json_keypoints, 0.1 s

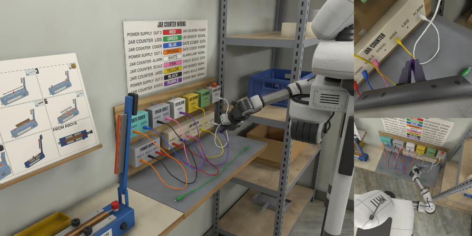R 653 -261 115, 62 -34 -71, -63 -76 -18, 11. Base. Camera 174 1096 654, 45 -83 -32, -88 -47 -1
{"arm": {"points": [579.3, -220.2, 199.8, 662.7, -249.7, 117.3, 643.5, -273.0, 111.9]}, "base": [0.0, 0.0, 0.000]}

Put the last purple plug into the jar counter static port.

{"arm": {"points": [599.7, -218.1, 196.3, 685.9, -234.7, 113.9, 676.0, -251.9, 109.5]}, "base": [0.2, 0.0, 0.000]}
